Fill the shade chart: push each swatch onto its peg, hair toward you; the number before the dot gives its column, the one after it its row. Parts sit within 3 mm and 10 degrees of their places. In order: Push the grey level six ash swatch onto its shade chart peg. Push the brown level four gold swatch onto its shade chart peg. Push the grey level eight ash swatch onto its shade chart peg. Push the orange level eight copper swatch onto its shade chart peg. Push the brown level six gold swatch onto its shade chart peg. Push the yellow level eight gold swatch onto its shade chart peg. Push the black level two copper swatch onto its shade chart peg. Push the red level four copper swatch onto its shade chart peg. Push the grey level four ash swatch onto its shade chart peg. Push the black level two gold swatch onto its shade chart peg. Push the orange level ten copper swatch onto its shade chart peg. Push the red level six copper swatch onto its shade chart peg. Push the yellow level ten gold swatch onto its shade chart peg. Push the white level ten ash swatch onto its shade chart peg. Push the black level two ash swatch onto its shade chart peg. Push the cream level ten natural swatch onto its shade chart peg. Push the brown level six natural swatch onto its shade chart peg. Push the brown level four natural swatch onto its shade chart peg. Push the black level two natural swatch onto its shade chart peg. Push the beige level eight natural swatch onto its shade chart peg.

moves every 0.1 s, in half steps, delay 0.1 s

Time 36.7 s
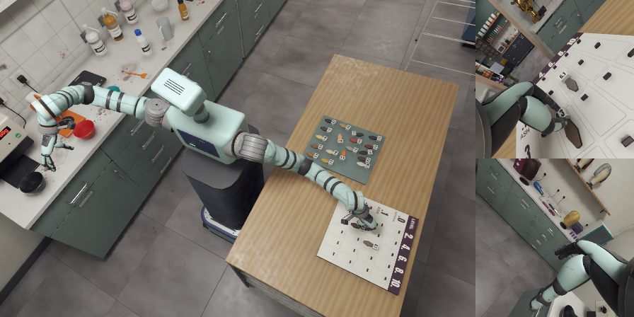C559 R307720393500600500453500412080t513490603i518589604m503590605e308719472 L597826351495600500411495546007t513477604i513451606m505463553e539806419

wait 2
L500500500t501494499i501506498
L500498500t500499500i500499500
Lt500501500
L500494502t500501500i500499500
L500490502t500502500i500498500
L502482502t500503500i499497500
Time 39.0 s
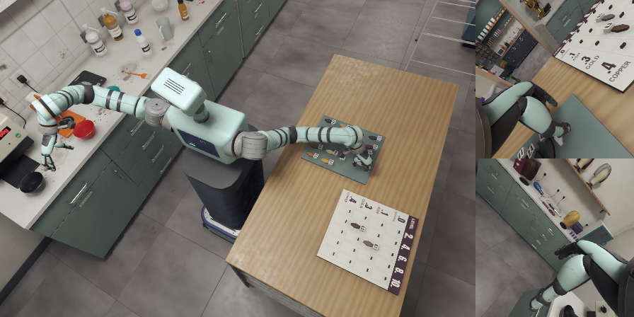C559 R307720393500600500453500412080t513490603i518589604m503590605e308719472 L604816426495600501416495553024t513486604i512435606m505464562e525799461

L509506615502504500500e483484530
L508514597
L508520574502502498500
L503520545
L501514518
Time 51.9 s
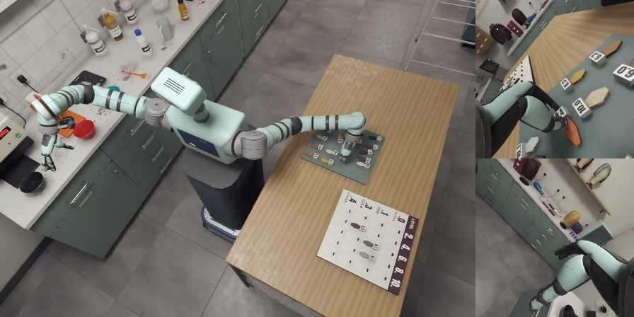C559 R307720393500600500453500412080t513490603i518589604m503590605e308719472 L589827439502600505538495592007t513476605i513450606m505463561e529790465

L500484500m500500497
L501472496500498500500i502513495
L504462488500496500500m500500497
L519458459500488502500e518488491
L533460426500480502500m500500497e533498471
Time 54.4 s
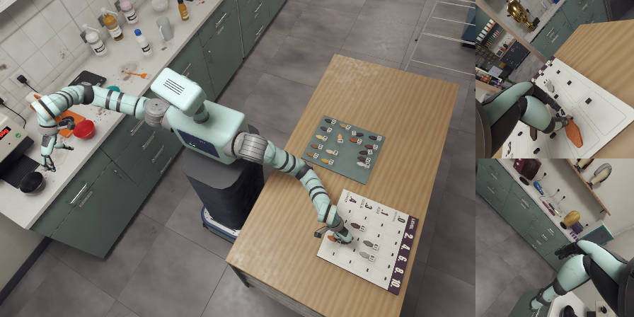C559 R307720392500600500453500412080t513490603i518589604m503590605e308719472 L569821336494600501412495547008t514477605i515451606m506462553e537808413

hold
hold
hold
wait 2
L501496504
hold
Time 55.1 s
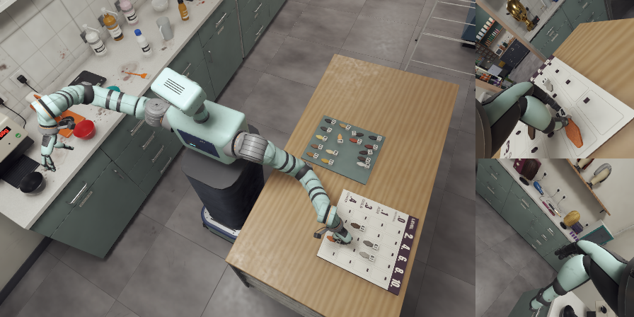C559 R307720392500600500453500412080t513490603i518589604m503590605e308719472 L569821336494600501412494547008t514477605i515451606m506462553e537808413

hold
hold
L504504503500498498500
L505512505500496498500
L503516505
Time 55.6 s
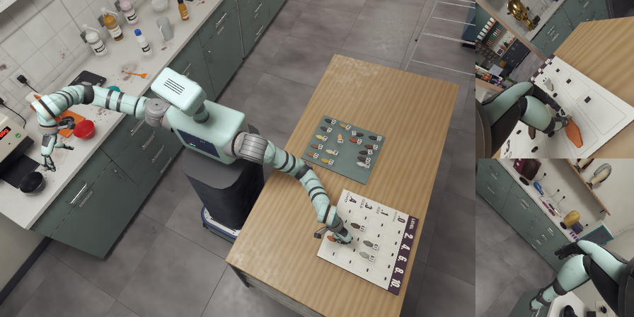C559 R307720392500600500453500412080t513490603i518589604m503590605e308719472 L569822337495600501411495546008t514477605i515451606m506462553e537808414

L502514502
L500514502
L500512502t502486496i501512496
hold
hold
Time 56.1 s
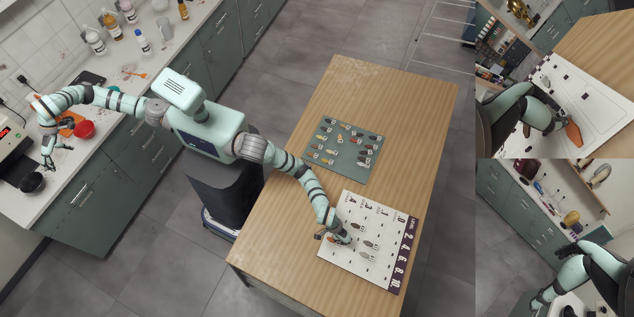C559 R307720392500600500453500412080t513490603i518589604m503590605e308719472 L569826337495600501411495546007t514477605i514451606m506462553e536809415

hold
hold
L502500500e476522484
Le435552453
Le407564426
Le399552412
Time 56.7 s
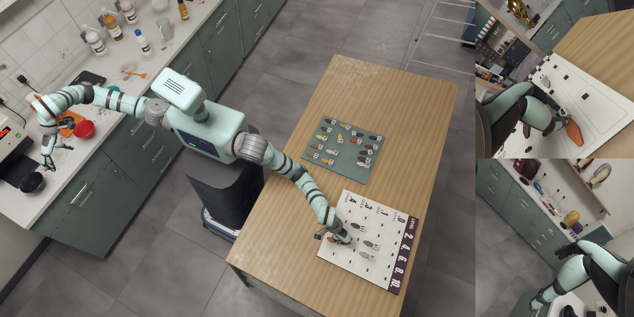C559 R307720393500600500453500412080t513490603i518589604m503590605e308719472 L569826337495600500411495546007t515477605i514451606m506462553e524818406

Le402534406
Le407518403
R505496495 L504500499500500500500
hold
hold
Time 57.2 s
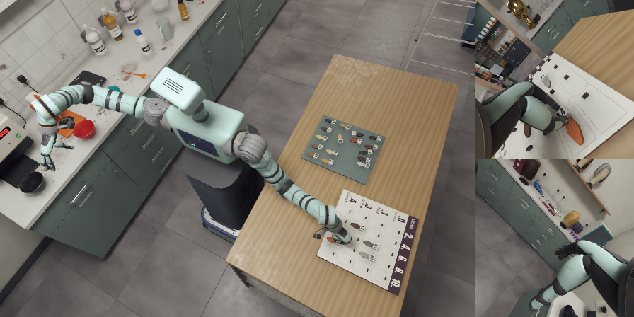C559 R306720393500600500453500412080t513490603i518589604m503590605e308719472 L569825337495600500411496546007t515476604i514450606m506462553e517821400

hold
hold
L504502499e505498507
Lt500487496e530490529
Le553478549
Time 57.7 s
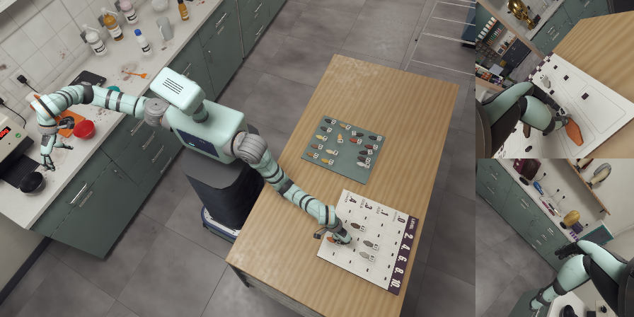C559 R306720392500600500453500412080t513490603i518589604m503590605e308719472 L569826337495600500411496546007t515476604i514450606m506462553e520820402

L504498503e563466557
Le567456558
Le566450552
Le543464534
hold
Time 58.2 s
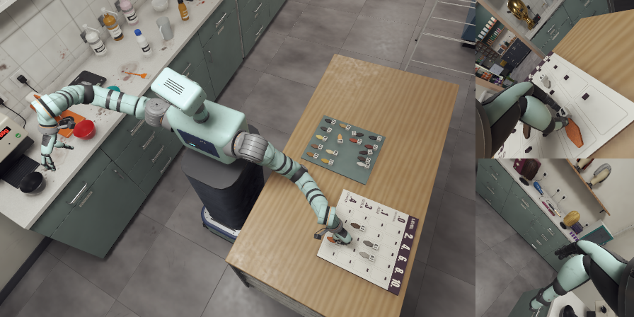C559 R307720393500600500453500412080t513490603i518589604m503590605e308719472 L570826337495600500411496546007t514477604i514451606m506462553e536810415

hold
hold
Lt500487497i501511496
L502496502t500494498i500505498
Lt500501500i501500500
L502494502i500499500
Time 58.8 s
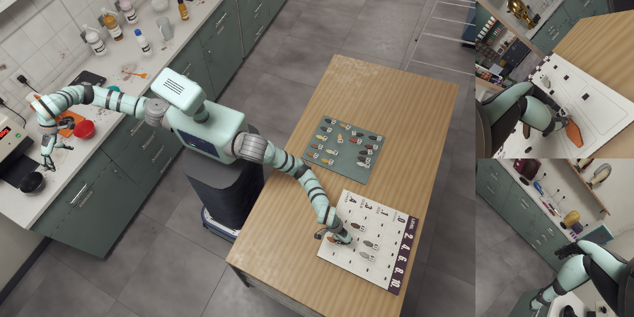C559 R307720392500600500453500412080t513490603i518589604m503590605e308719472 L570826337495600500411495546008t514477604i513451606m506462553e536809415

L502492502t500501500i500498500
L500488502t500501500i500498500
L500486502t500503500i500497500
Lt500508500i500489500m500500503
Lt499510500i499486499m500501506
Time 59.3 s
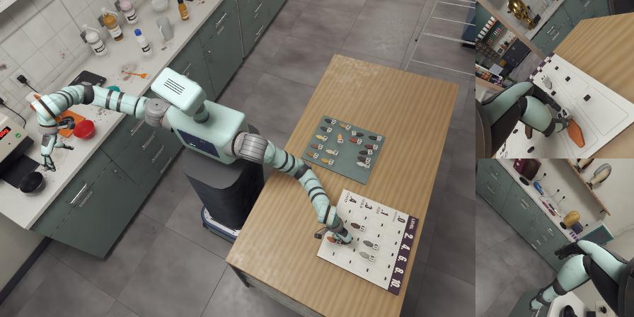C559 R307720392500600500453500412080t513490603i518589604m503590605e308719472 L570824337495600500411495546013t514481605i514447606m506462553e536809415

Lt499506500i499490499m500502506
Lt499501500m500501506
R502496502 L502496502
R501486504e502492502 L502486502e496494497
R501470506e502476502 L500472502e491486492
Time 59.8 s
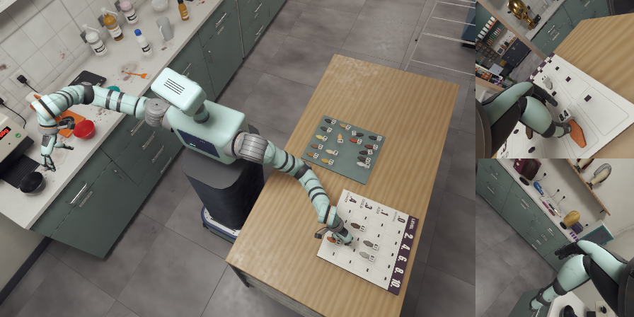C559 R307719392500600500453500412080t513490603i518589604m503590605e308718472 L570823337495600500411495546025t513487605i513436605m506464561e536809414

R503456507e504462503 L500458502e486478487
R503448505e504456499 L500448502e483476483
R502448502e504454499 L500448502e481474481
R500452500e504456501 L500452500m500500501e481472483
R498458500e504458503 L500458500500500500500e480472486
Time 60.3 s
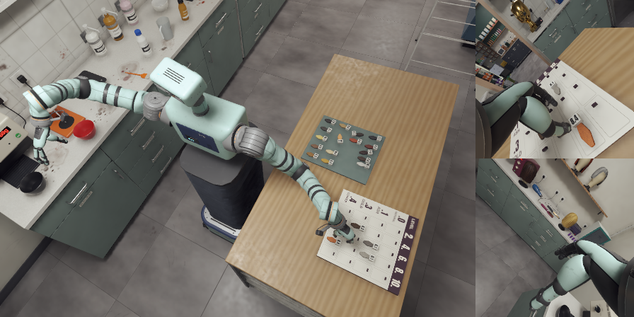C559 R308707393500600500453500412080t513490603i518589604m503590605e310706472 L570811337494600499411495546024t513487605i513436605m506464562e532802410

R498460500e503460505 L500460502e478472486
R498460500e502460502 L500458502e473474479
R500466500e501462506 L500464502e467476478
R500482500e499472508 L500480502e463486478
Le471498481
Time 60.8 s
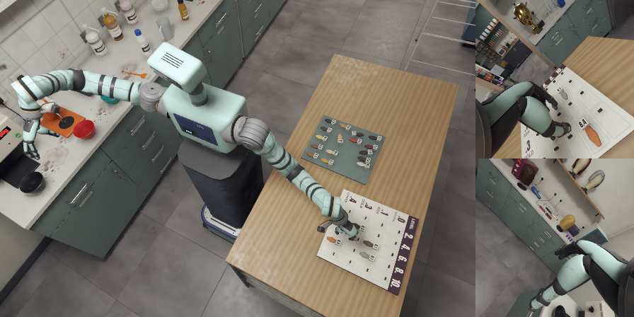C559 R307697392500600500453500412080t513490603i518589604m503590605e310696473 L570801337494600499411495546024t513487605i513436605m506464563e524795404

L500498500
hold
hold
hold
Le482506485
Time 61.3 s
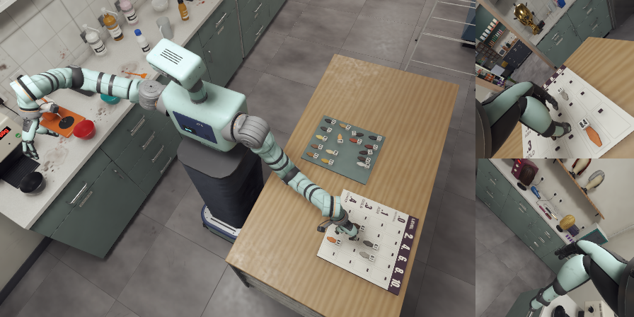C559 R307697392500600500453500412080t513490603i518589604m503590605e310696473 L570801337494600500411495546024t513487605i513436605m506464563e522796403

Le454512458
Le437512439
Le434506432
Le437500431
L499496506500502498500t500502500i500497500e448496445
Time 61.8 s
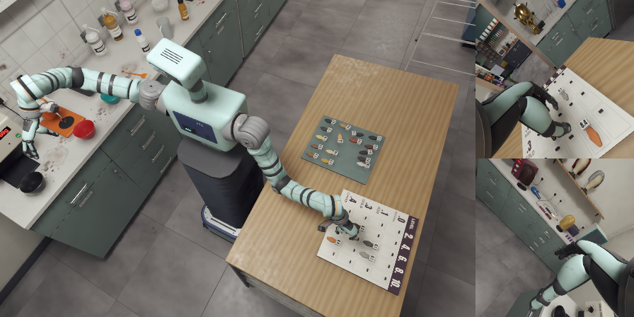C559 R307697392500600500453500412080t513490603i518589604m503590605e310696473 L570801337494600499411495546024t513487605i513436605m506464563e507798388

L497498518502506498500e471500481
R501496504 L497500532500512498500t500502500e489508514
L495504554500522498500
L494506574500532498500
L490510596498540498500
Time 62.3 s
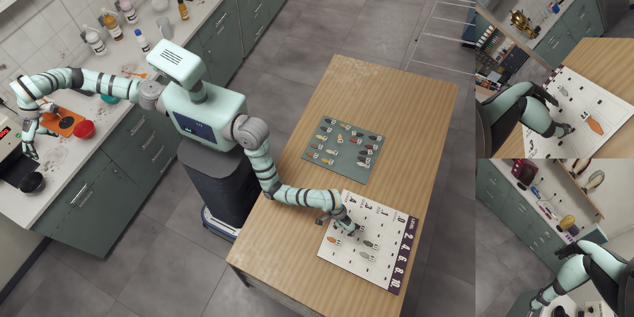C559 R307697392500600500453500412080t513490603i518589604m503590605e310696473 L569802346496600500418496557028t513488605i513433605m506464563e502801393

L486512609498546498500
L485514615500550498500
L486514617500552500500
L486514619498552500500
L486514619498552500500
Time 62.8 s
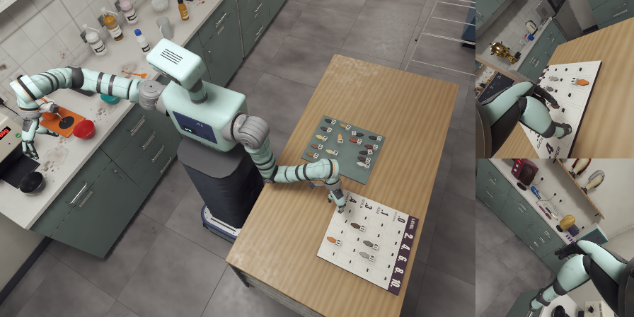C559 R307697392500600500453500412080t513490603i518589604m503590605e310696473 L565806376499600500452499588028t513489605i513433605m506464563e502805419

L486514619498552500500e501484616
L486514621498552502500e497482589
L486514621498552502500e500484563
L486516617498552502500e503484555
L487518615498552502500e505476566
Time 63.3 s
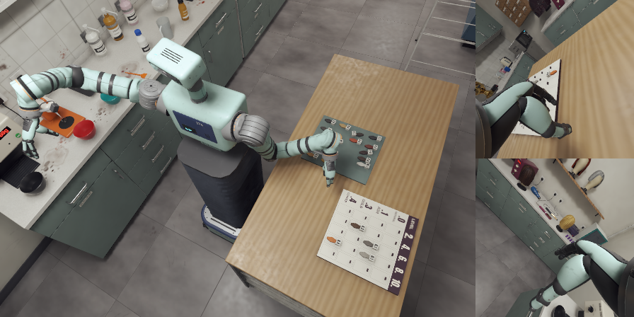C559 R307697393500600500453500412080t513490603i518589604m503590605e310696473 L561811409500600498499502600028t513489605i513433605m506464563e502800442

L487518615498552500500e504464586
L486520617498550500500
L488524607498546502500
L490528583500536502500e501456565
L493528556500524500500e501468543
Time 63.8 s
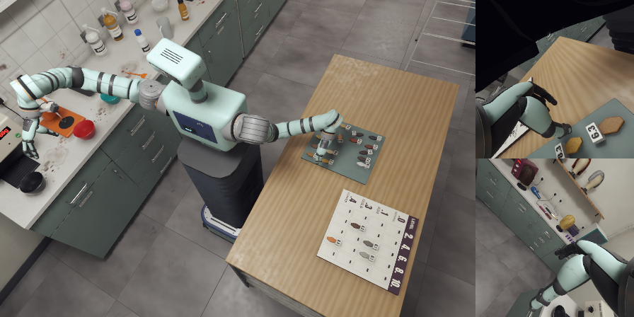C559 R307697393500600500453500412080t513490603i518589604m503590605e310696473 L558817439498600495543505590028t513489605i513433605m506464563e502789463

L497522528502514500500
L499514508502506500500
L500506500
hold
hold
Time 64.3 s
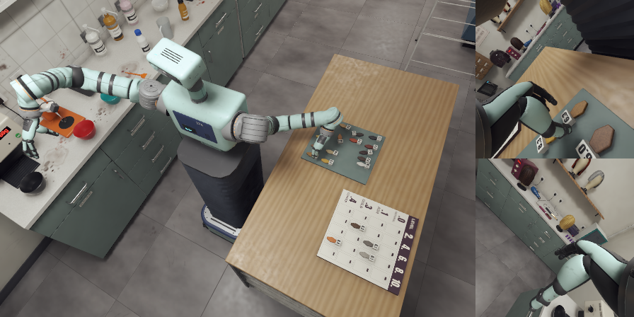C559 R307697393500600500453500412080t513490603i518589604m503590605e310696473 L557822445498600495551505586028t513489605i513433605m506464563e502788465

hold
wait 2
L501498494
hold
L501498496
hold
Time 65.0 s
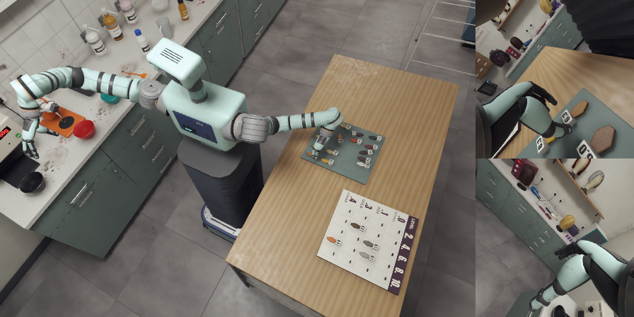C559 R307697393500600500453500412080t513490603i518589604m503590605e310696473 L557822444498600496551505586028t513489605i513433605m506464563e502788465

hold
L500512498t500498500i500501500
L500524498t500494500i500505500
L502524498
L502518498t500495500i500505500
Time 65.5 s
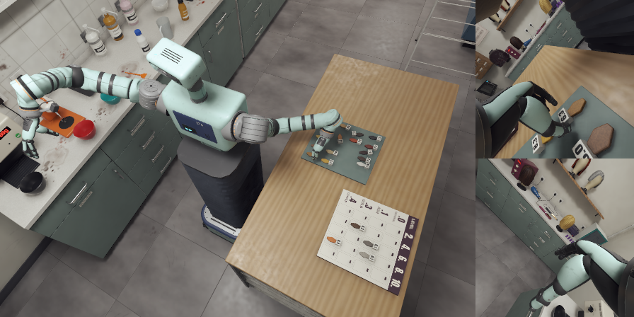C559 R307697393500600500453500412080t513490603i518589604m503590605e310696473 L558826444498600495551505586022t513484605i513436605m506464563e502790462

L500510498t500495500i500505500
L500502500t500496500i500505500
L500500500t500495500i500505500
Lt500495500i500505500
Lt500495500i500505500
